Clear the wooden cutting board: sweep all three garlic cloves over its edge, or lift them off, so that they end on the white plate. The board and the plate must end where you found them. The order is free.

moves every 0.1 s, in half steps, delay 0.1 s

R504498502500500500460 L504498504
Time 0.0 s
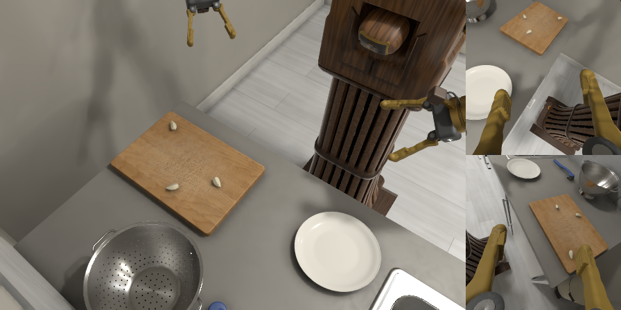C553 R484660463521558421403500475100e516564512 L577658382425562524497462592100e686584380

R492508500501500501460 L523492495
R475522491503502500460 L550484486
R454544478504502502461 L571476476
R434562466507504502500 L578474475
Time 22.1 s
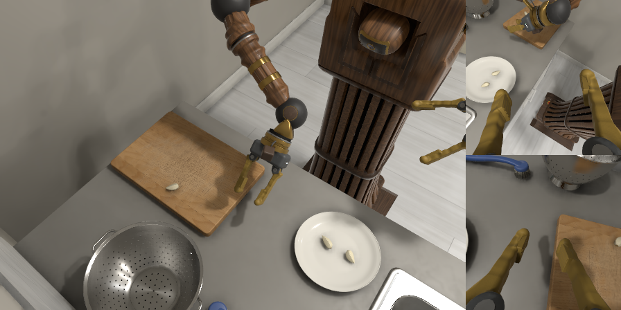C553 R502699368452565442424502565042e499627462 L591654377426562525498461592100e700587388

R405502552500544500500
R400502554501544499500
R397500557501544499500
R401500556501540499500
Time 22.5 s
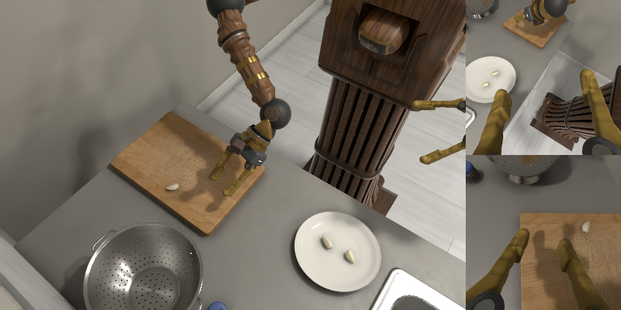C553 R485700376438566456444502583042e496628466 L591654377426562525498461592100e700587388

R410500550500534500500
R425500544501526501500
R440500535501520501500
R463500525
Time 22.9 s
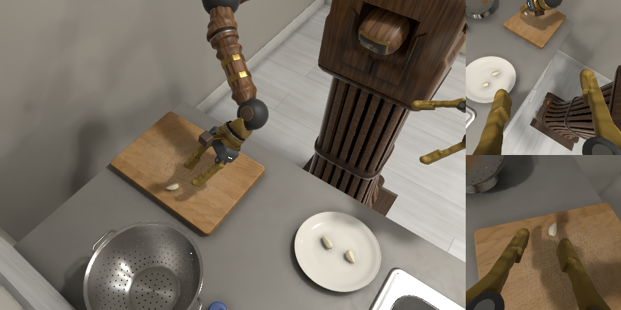C553 R467700386430566472465502593042e493628471 L591654377426562525498461592100e700587388

R481500515500506500500
hold
hold
hold
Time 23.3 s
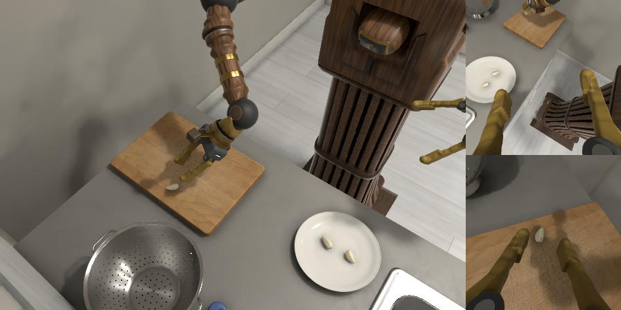C553 R463700388429566475468502595042e493629471 L591654377426562525498461592100e700587388

hold
hold
R506498503
hold
R506498503
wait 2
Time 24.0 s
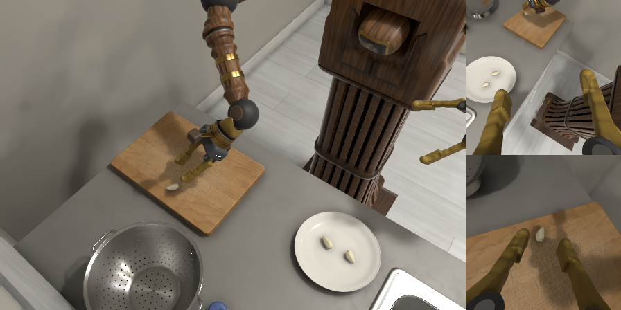C553 R463700387429566475468502595042e493629471 L591654377426562525498461592100e700587388

R487512498501496501500
R473526492503492500500
R463542491503490500500
R463544491503490500500
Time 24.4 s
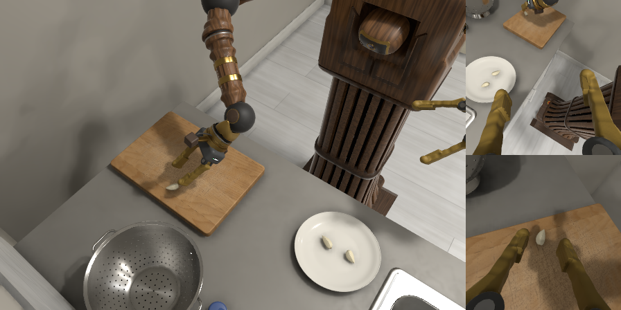C553 R460703386430566474466501594042e493630471 L591654377426562525498461592100e700587388

R473544495503492500500
R484538498
R496530501
R498520504500498500470
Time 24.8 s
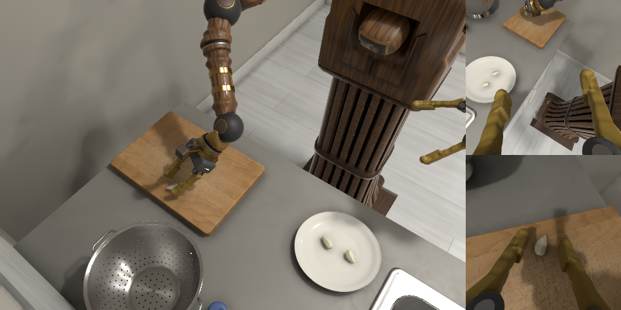C553 R455711384431567472462500592042e494635469 L591654377426562525498461592100e700587388

R498510504
hold
hold
R501498504
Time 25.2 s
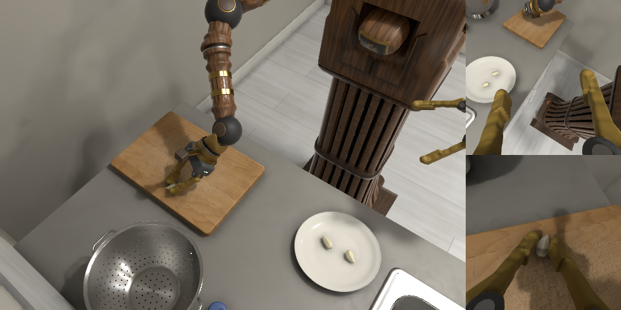C553 R455713384431567471461500592016e495637469 L591654377426562525498461592100e700587388

hold
R503496506
R503484506
R504470504
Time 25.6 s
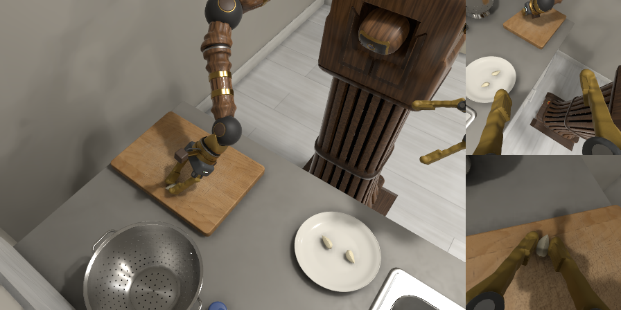C553 R455713384432567471461500592016e495637469 L591654377426562525498461592100e700587388

R510454502
R517450500
R523450498
R526460498
